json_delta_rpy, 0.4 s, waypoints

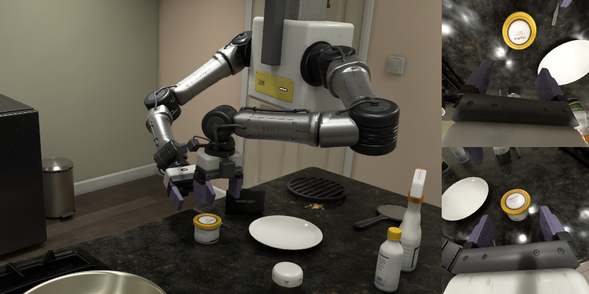R 469 221 78, 0 92 -39, 100 0 0, 81. L 468 333 138, 0 -1 -100, -100 0 0, 81. Base. Camera 1001 1253 585, -48 -82 -30, -87 49 5

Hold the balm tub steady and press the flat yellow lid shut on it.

{"right": {"position": {"x": -1.0, "y": -4.4, "z": 7.0}, "rotation": {"roll": 0.1, "pitch": 0.2, "yaw": 0.1}}, "left": {"position": {"x": -0.6, "y": 7.0, "z": 7.0}, "rotation": {"roll": 0.1, "pitch": 0.3, "yaw": 0.0}}, "base": {"forward": 0.1, "left": 0.0, "turn_left": 0.0}}
